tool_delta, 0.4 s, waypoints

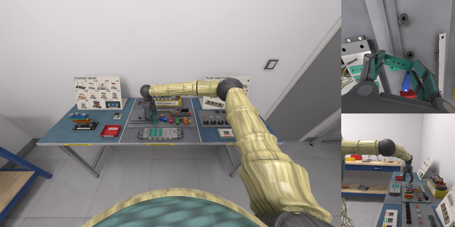R -157 620 655, -1 100 2, 45 -2 89, 72. Head -10 42. Camera 690, 0 67 74, 100 0 0

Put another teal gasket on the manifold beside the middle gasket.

R389465500501499464495
